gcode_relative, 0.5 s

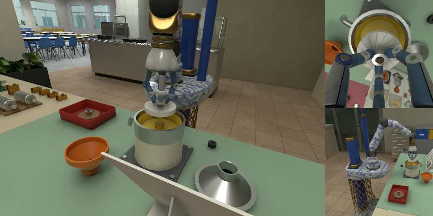R 471 160 208, 1 0 -100, 0 100 0, 22, tips 0 -17 146, 17 10 146, -18 10 146. Base. Camera 893 372 400, -82 -39 -42, -45 89 4

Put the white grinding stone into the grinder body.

G91 G1 X0.3 Y-0.3 Z-12.0 A0.0 B0.0 C0.0 S7.7
